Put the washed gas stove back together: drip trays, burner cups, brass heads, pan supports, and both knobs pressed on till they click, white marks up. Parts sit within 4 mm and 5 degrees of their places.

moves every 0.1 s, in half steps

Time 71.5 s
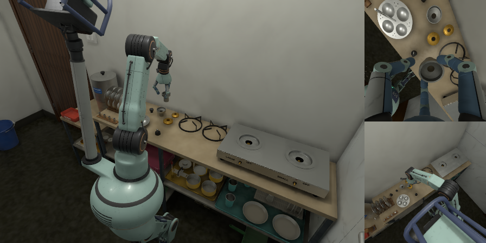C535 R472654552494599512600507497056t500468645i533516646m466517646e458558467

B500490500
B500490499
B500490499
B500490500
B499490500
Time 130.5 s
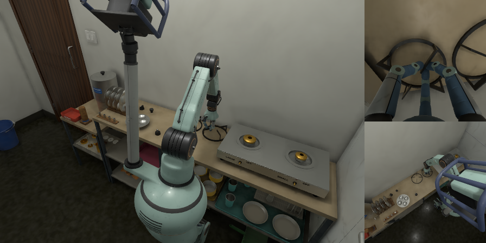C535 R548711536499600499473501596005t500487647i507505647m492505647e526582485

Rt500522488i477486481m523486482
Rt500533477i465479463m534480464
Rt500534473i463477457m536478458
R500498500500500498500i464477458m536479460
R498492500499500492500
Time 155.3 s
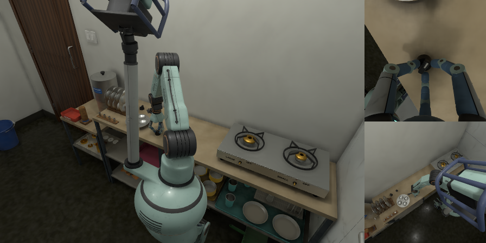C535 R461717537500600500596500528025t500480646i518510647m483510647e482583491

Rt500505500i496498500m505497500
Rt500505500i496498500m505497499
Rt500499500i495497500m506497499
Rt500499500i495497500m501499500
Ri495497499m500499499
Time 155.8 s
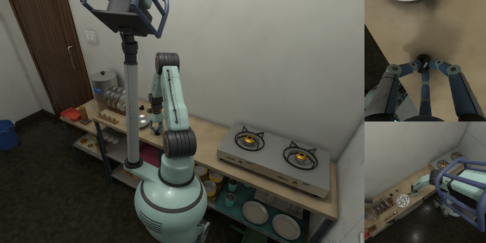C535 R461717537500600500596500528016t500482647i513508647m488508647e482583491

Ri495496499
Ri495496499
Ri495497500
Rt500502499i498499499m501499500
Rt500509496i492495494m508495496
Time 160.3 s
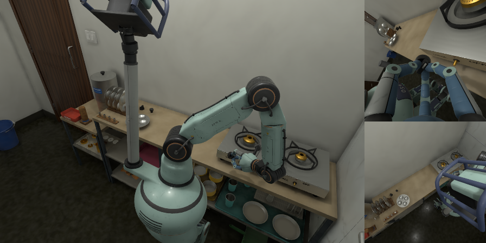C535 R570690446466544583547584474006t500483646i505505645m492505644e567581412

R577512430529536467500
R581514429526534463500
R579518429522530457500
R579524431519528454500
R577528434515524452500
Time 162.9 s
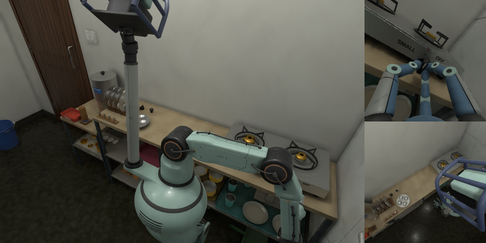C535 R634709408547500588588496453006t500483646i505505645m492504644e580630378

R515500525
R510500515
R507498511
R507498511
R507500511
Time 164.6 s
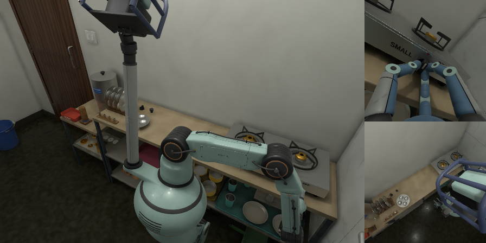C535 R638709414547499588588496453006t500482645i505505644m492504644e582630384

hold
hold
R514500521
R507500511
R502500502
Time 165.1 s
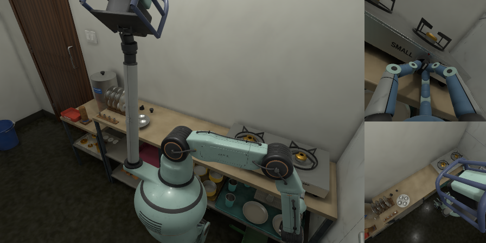C535 R638709414546500589589496454006t500483646i505506644m493505644e582630384

R497500494
R497500494
hold
hold
Rt500508496i492494494m507495495
Rt500500499i499500500m501500500
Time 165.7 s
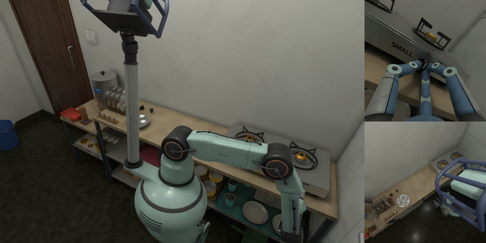C535 R638709414547500588588496453007t500483647i505506645m493506644e582630383

Rt500498500i502501500m498501500
Rt500496500i504502500m496502500
Rt500491499i513506500m490505500
Rt500490500i514506501m489506502
Rt500496500i512505501m490505502
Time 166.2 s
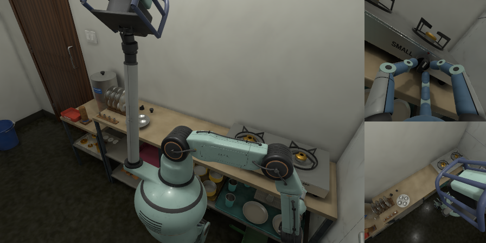C535 R638709413547500588588496453030t500472646i517512646m483511645e582630383

Ri507502501
Rt500502500m496501501
hold
Rt500501500
Ri501500500
hold
R495500492
R490500479
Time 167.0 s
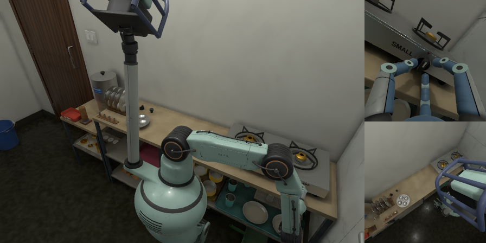C535 R637709412547500588588496453035t500474647i522513646m478513647e582630383

R483500468
R480500460
R482500464
R487500473
R493502487
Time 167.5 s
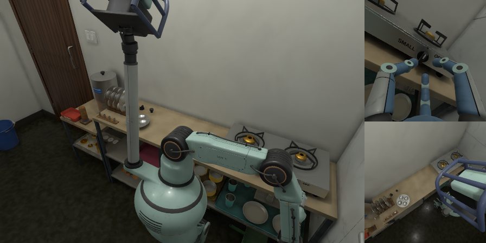C535 R633709404547500588588496453035t500474647i522513646m478513647e579630376

R497500494
hold
hold
hold
B495501500
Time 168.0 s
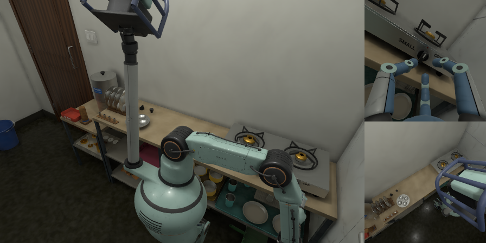C535 R632709403547500588588496453035t500474647i522513646m478513647e578630376

B483502500
B468504500
B458506500
B458506500
R498500500 B468504500
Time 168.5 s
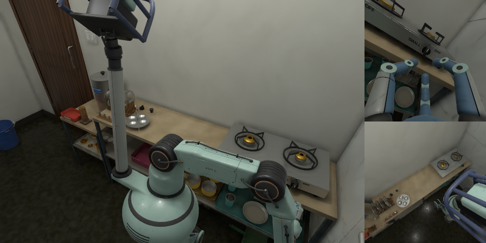C535 R620709388547499588588496453035t500474647i522513646m478513647e568630363

B485502500
B498502500
R505502506498500500500 B503504500
B502508500
B500512500
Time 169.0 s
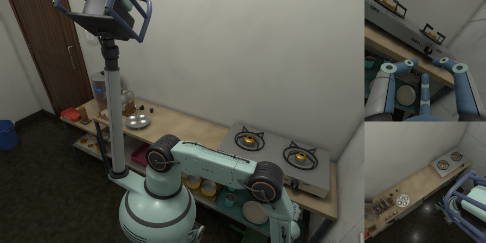C535 R618709389547500588588496453035t500474647i522513646m478513647e564630361

B499515500
B500518500
B500522500
B500525501
B499527501
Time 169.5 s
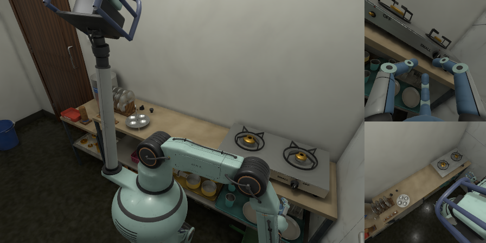C535 R608709395547500588588496453035t500474647i522513646m478513647e555630366

B499529501
B500532500
B500533500
B500534501
B500537501
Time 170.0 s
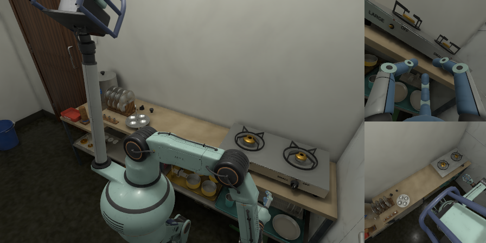C535 R593709404547500588588496453035t500474647i522513646m478513647e540630375

B500538501
B500539501
B500539501
B500539501
B500539500
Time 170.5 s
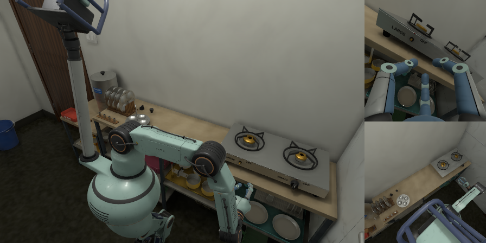C535 R574709416547500589588496453035t500474647i522513646m478513647e522630387

B500538500
B500537501
B499535501
B499534501
B500533501
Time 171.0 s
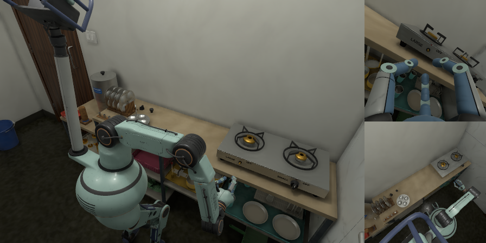C535 R557709426546500589589496454035t500474647i522513646m478513647e505630397

B500530500
B500528500
B500525501
B500523501
B500520500
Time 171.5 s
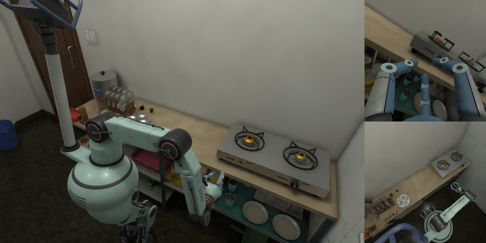C535 R545709433546500589589496454035t500474647i522513646m478513647e493630405

R500500500 B500516500
B500513500
B500510500
B500507500
hold
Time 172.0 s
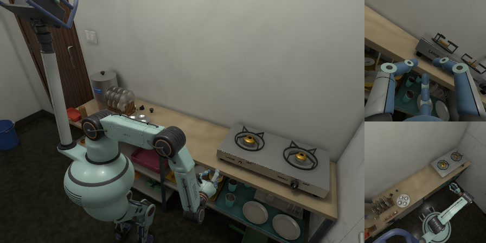C535 R540709436546500589589496454035t500474647i522513646m478513647e487630408

hold
hold
hold
hold
R488492517498494502500t500501500i499499500
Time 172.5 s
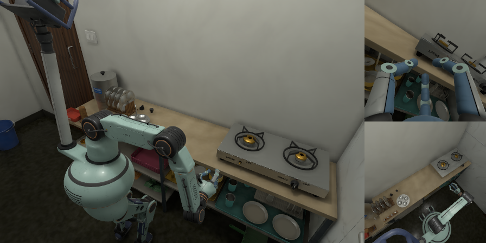C535 R540709437546500589589496454035t500474647i522513646m478513647e487630408

R476484537496488504500
R462478558492480505500
R450476576490472505500
R447476584488466503500
R445478586488462501500
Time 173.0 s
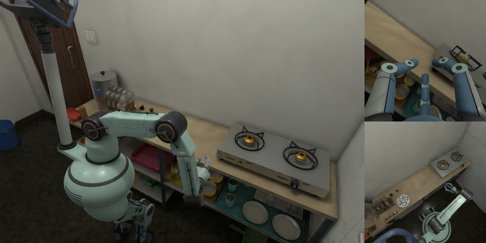C535 R527703455524509597597496476034t500475646i521512646m478513647e488618417

R441480589488458499500
R441480591487456495500
R441482593485454494500
R443482592487452491500
R445484590489448489500
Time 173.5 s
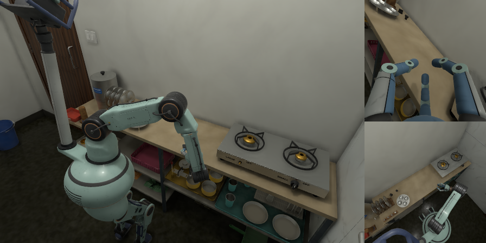C535 R510698480484521596598491518034t500475646i521512646m478513647e490607436

R443484592488446485500
R445484590488446483500
R445484588490446481500
R447484586492446479500
R450484584494446479500
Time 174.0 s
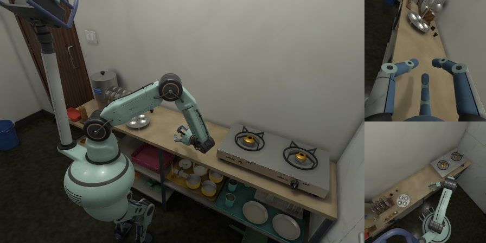C535 R494694504445536575573479565034t500475646i521512646m478513647e486597461

R450486582496446478500
R448486584498444478500
R450484582499446476500
R452486579501448476500
R450486580503446476500
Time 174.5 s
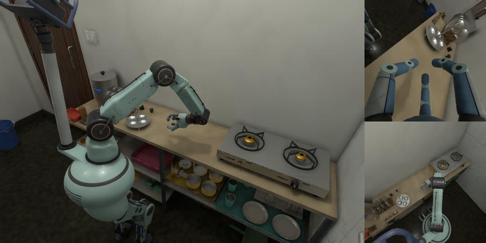C535 R480691525424552539526468591034t500475646i521512646m478513647e476591484

R448486580503446476500
R448486580505448475500
R446484582507448473500
R446486578509450475500
R446484580511448475500
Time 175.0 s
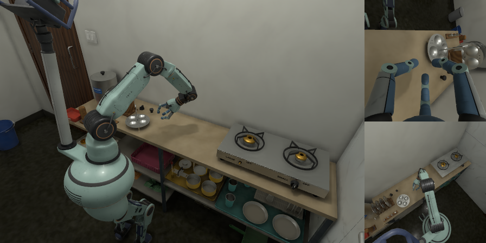C535 R466688545428569506471463588034t500475646i521512646m478513647e461586501

R444486582511448475500
R441484587513448474500
R440484583514452476500
R440484583516452476500
R439484587518450476500
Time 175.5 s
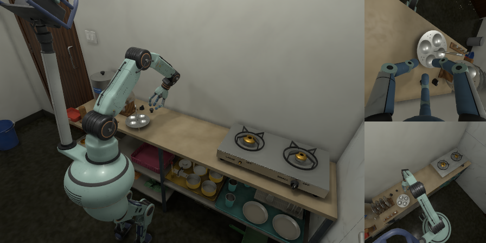C535 R451684568449585485426466558034t500475646i521512646m478513647e445585514

R437484589518450476500
R437486587520454476500
R435486587520454476500
R433484590522454476500
R435484589522458478500
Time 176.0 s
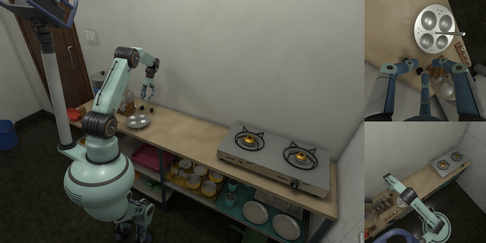C535 R434681592478596485403479513034t500475646i521512646m478513647e428586524

R435484587522460478500
R437486585522462478500
R444486576520466482500
R454490563516472484500
R467492546513482489500
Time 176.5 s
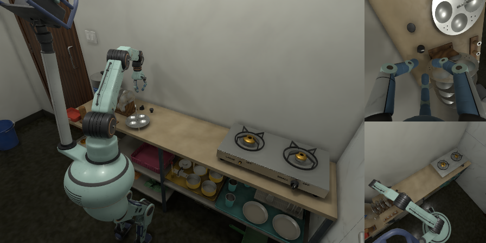C535 R420678613498600497402497480034t500475646i521512646m478513647e415592530

R479496528509488493500
R491496513
hold
R500500500
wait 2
R510518499
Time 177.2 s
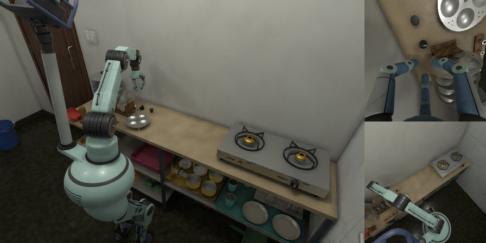C535 R418677615500600500403500477034t500475646i521512646m478513647e413593531

R518540498
R518564500
R512580501
R506578499
R502568500
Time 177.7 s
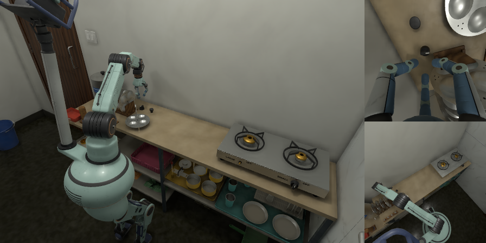C535 R422694615500600500403500477034t500475646i521512646m478513647e415599534

R500550500
R500532500
R500516500
hold
R498500500
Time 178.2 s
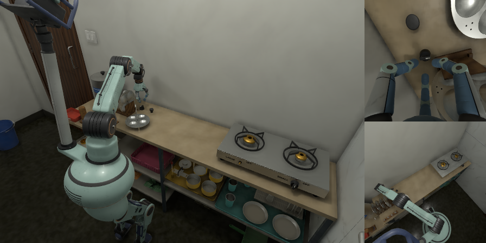C535 R422702615500600500403500477034t500475646i521512646m478513647e415603536

hold
R500500500
hold
R500502500
R500520500
R500540502500502500500
R500554502500504500500
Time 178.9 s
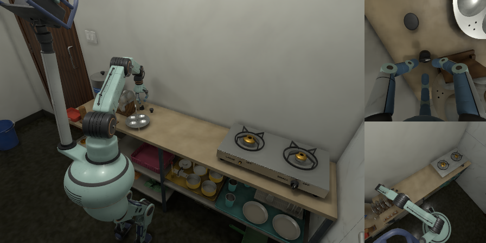C535 R422706615500600500403500477034t500475646i521512646m478513647e415605537

R498558502
R498548502
R500534500
R500518498
hold
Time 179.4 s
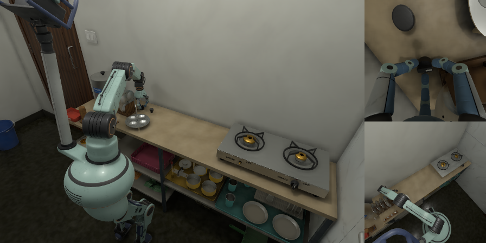C535 R422717615500600500402500478034t500475646i521512646m478513647e415612540

R500500500
Rt500505500i496498500m505497500
hold
Rt500505500i496498500m505497500
Rt500505500i496498500m505497500
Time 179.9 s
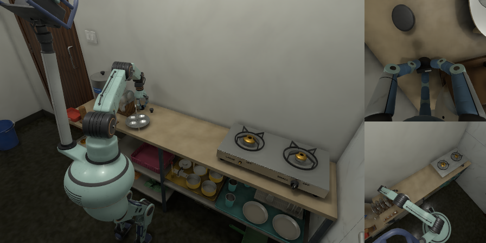C535 R422717615500600500402500478024t500480647i518510646m483510647e415611540

Rt500505500i496498500m505497500
Rt500505500i496498500m505497500
Rt500505500i501500500m506497499
Rt500501499i498499499m503499498
Rt500506496i490495495m510494494
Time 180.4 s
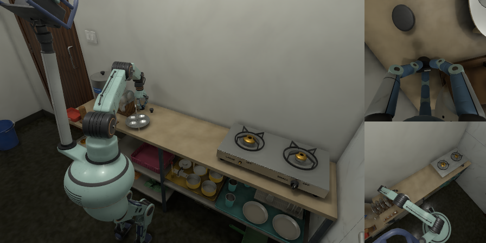C535 R422717615500600500402500478017t500485647i517509647m486508647e415611540

Rt500511494i482491491m516490490
R500498500t500513494i481490490m518489489
R500494500i483492491m519490489
R500488500i484494491m521490488
R500480500t500507496i491501496m517491490
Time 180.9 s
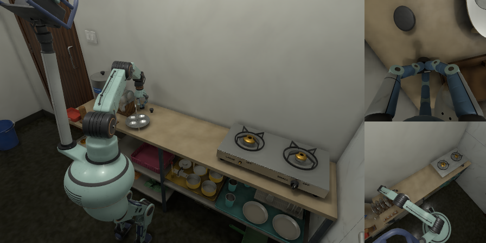C535 R422715615500600500402500478008t500490645i510501643m487509647e415611539

R500472500t500506497i492504498m516489491
R500472500i492505498m516488490
R500476500i491505498m517487489
R500484500
Ri491506497m517486489
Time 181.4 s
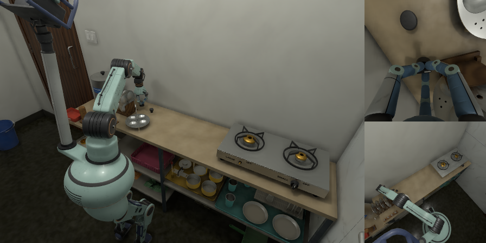C535 R422709615500600500402500478009t500489645i510502644m486508647e415607538

hold
Rt500505497i491507497m516487489
R500496500
R500478500
R504458496498502500500
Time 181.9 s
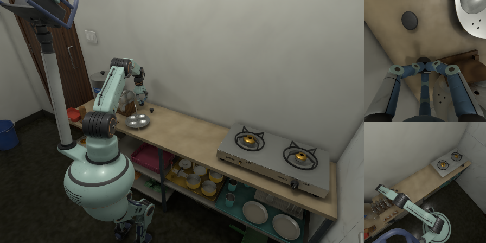C535 R422706615500600500402500478009t500490644i509504643m484508647e415606538

R518450478496508504500t500506497i492497496m517491491
R538454456493516511500
R557468434488526517500
R568486420484532522500t500507496i490497494m519489489
R572496416484536522500t500509495i488497493m520488488
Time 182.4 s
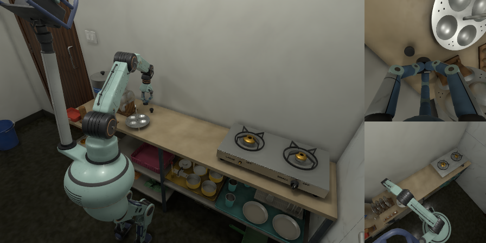C535 R434698599485599493401485500008t500490644i509502643m486509647e424595530

R571498414484536522500t500510494i486496492m522486486
R575498412486538524500t500508496i489499495m518488489
R573498414487540526500t500509495i488499494m520486487
R573500412487542526500t500505497i493502497m515489491
R571502414488544523500
